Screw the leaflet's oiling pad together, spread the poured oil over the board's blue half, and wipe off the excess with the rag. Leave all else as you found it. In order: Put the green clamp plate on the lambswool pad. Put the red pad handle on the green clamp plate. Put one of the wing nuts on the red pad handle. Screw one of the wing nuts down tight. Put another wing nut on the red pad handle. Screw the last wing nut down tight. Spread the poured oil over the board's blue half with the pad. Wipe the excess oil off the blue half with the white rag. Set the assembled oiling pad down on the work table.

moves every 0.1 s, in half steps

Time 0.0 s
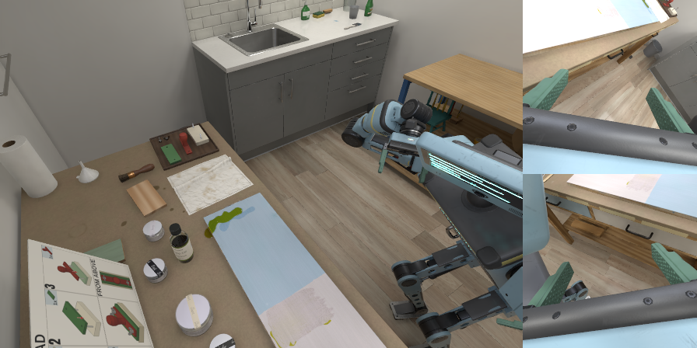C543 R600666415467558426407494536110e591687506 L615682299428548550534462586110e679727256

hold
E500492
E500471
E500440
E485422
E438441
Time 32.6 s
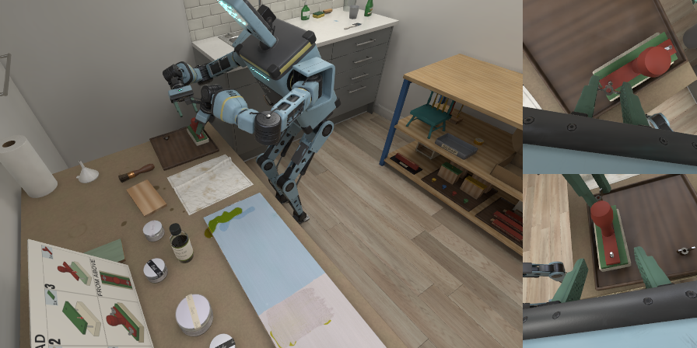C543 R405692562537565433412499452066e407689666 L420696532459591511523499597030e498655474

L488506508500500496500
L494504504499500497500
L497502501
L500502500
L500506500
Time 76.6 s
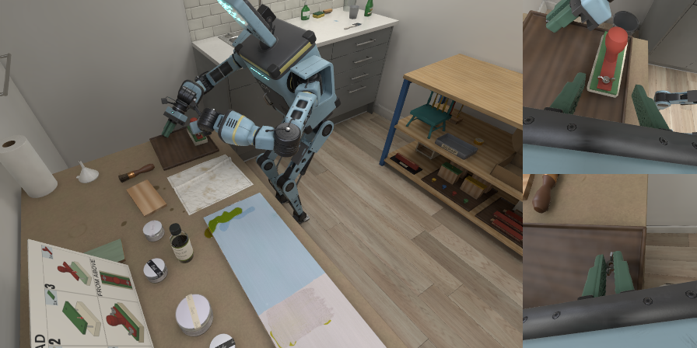C543 R376707541448564444427500568012e409694646 L422691527462563567587500549066e516664466

R530428521500492500500
R553446538500484500500
R573470551500478500500
R585488559501474498500
R589498561501472498500
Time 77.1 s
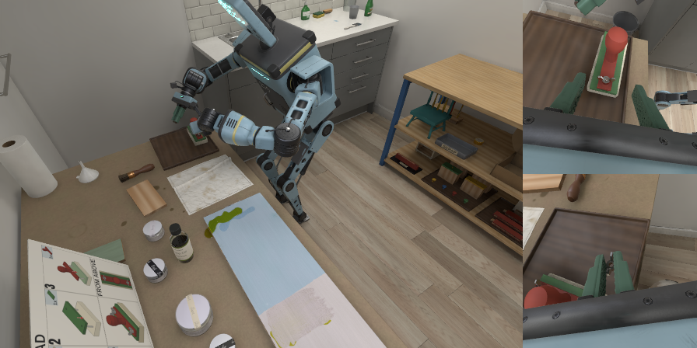C543 R392693552457564436417500555012e407691657 L422690527462563567587500549066e516664466

R584502557500474500500e507496571
R576504550500476500500
R554510536501484498500
R530514521501490498500
R512512508
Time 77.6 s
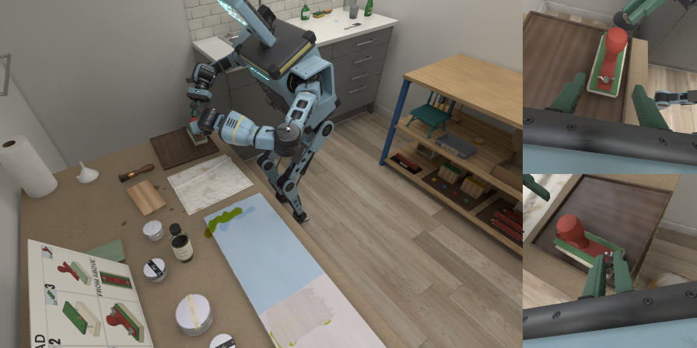C543 R409695564470564430408500539012e410691671 L422690527462563567587500549066e516664466

hold
hold
hold
R495504482
R491506467
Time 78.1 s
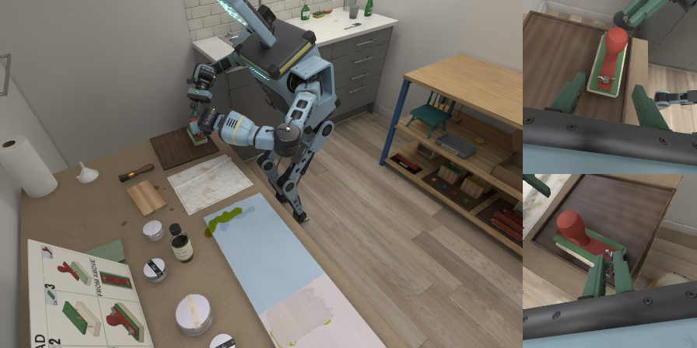C543 R409696563470564429408500539012e410691671 L422690527462563567587500549066e516664466

R491506463
R493506468502500501500
R495504482
R498502495
R500504500
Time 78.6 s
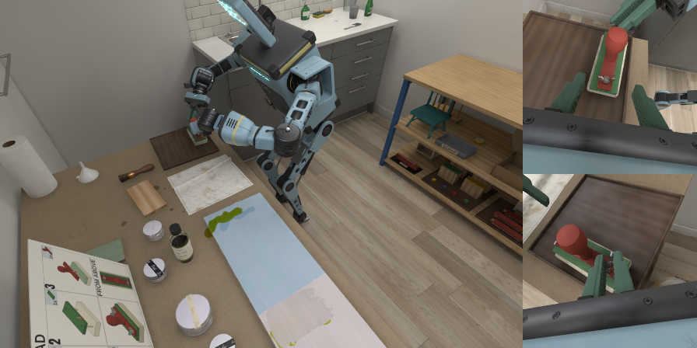C543 R407697556470565430408499539012e409693664 L422690527462563567587500549066e516664466

R502506501
R500510500
R500512500
hold
hold
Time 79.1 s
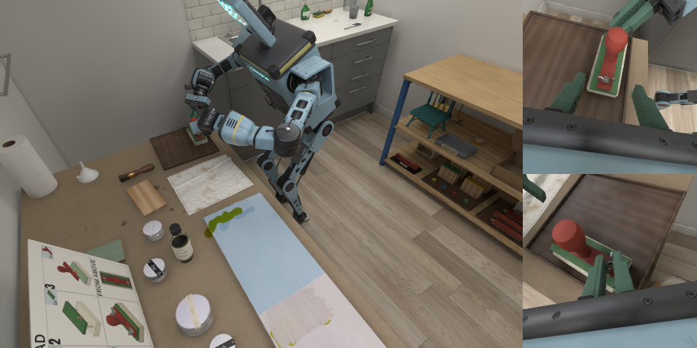C543 R407699556470565430408499539012e410694664 L422690527462563567587500549066e516664466

R500500500
hold
R500502500
R500504500
R500506500500500500514
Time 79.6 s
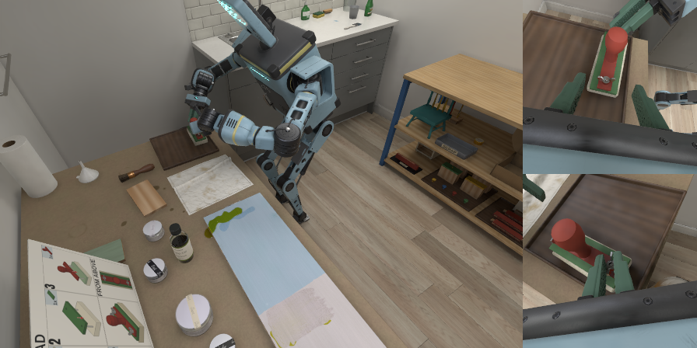C543 R407700556470565430408499539012e410694665 L422690527462563567587500549066e516664466

hold
hold
hold
R500498500
R500484500503500499500
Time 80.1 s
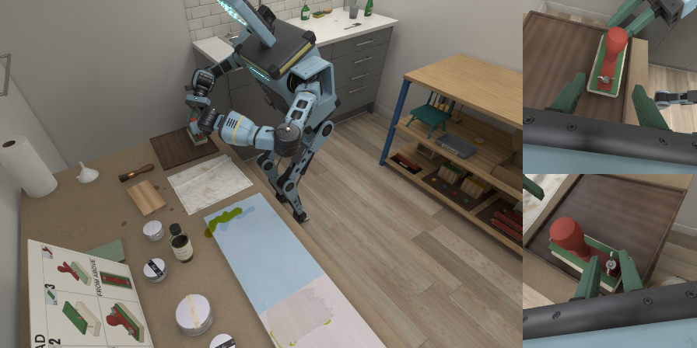C543 R407700556470565430408499539026e410694665 L422690527462563567587500549066e516664466

R499470497509500495500
R498474495519500491503
R496486494530500487500
R496492494533500486500
R498492495530500487500
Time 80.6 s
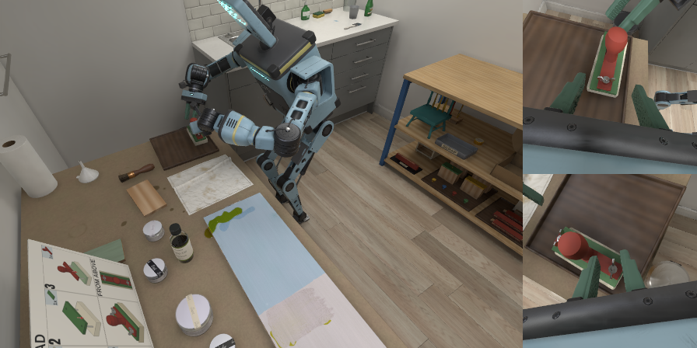C543 R406695555476579444408499539029e405686653 L422691527462563567587500549066e516664466

R499492497524500491500
R498494499520494496500
R500498500524462511500
R503502503532428526500
R502502505537410530500
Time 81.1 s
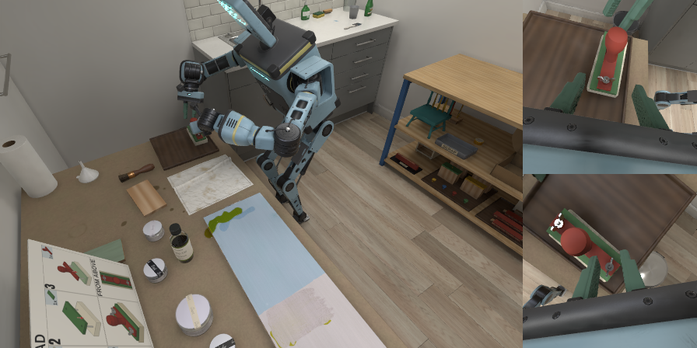C543 R406694555483590461402486511029e401677645 L422690527462563567587500549066e516664466

R502502505536406528500
R503502503533404524500
R503502503533402520500 L498502504
R502502505532400517500 L488512516501504498500
R504500506530400512500e495456482 L478526529501508498500
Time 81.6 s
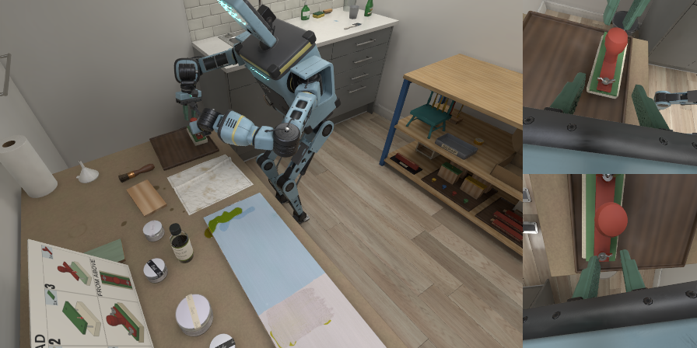C543 R407695556490597480438478424029e399667639 L421692528463563568587499548066e514665467

R502500505527400508500e496448480 L479544530
R500500504524398505500 L485556522500504500500
R505500504524398500500e500456480 L491552514
R505500504521404497500 L494538513
R500498504512442497500 L497518507
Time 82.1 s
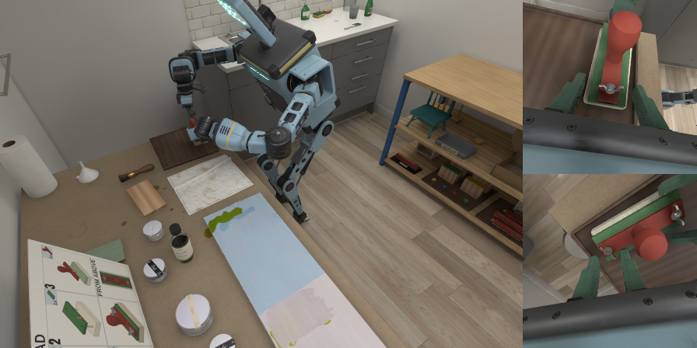C543 R407695558498600499527499404029e399655634 L417704534466563569589499545066e509671471

R499502502505480498500
R500500500500496500500
hold
hold
R498518499 L500500500500500500460
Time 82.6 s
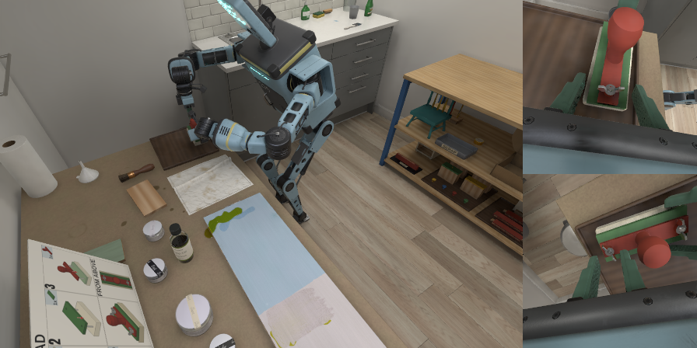C543 R407695558499600500536501407029e399655633 L417705535466563569589499545066e508671471

R500534500 L500500500500500500460
R500538500 L500500500500500500460
R500530500 L500500500500500500460
R500518500 L500500500500500500490
L500500500500500500490
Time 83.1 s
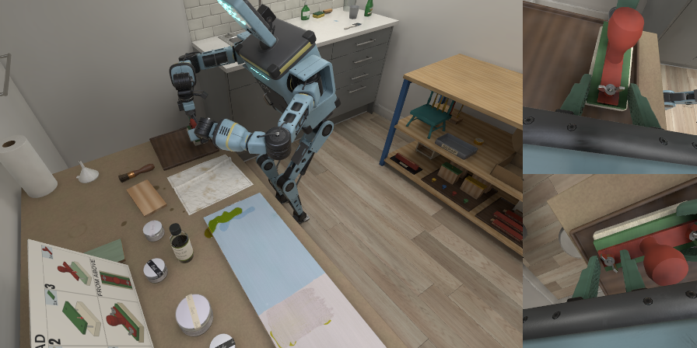C543 R407703558499600500536501407029e399659634 L417705535466563569589499545051e508671471

L500500500500500500490
R500500500500500500471
hold
hold
hold
